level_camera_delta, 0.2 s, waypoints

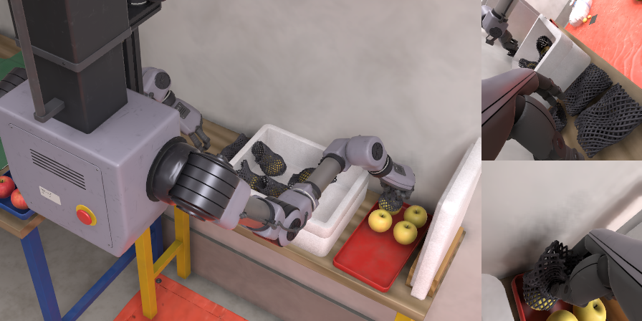R 453 1291 1253, 5 100 7, 99 -5 11, 4, tips 14 37 125, 21 55 125, 5 56 125, -11 41 64, -27 38 59. L -105 1274 1417, 14 97 22, -85 0 52, 82, tips 15 2 124, 25 -95 126, 5 -95 126, -11 -40 66, -27 -38 59. Base. Camera 1376, 2 69 73, 100 -3 0

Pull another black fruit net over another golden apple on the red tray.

R499507504500500500497t501502499i500498499m500500500r500500500l500500500 L500500500t500500500i500500500r500500500l500500500
